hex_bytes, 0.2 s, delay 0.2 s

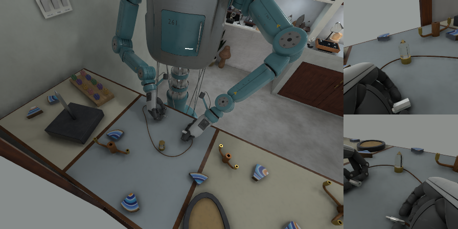R -7 597 474, 57 79 -21, -34 0 -94, 6, tips 18 31 106, 18 62 108, 6 43 74. L 91 598 380, -44 87 23, 46 0 89, 12, tips 18 -28 106, 17 -66 107, 6 -43 74. Base. Camera 1415, 4 77 63, 100 -6 0

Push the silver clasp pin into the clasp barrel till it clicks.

800800800800800800FFF80282E7FE8017D27FE800800800800800800800800800F1E8027C37FD80E82E7FE800800800800800800
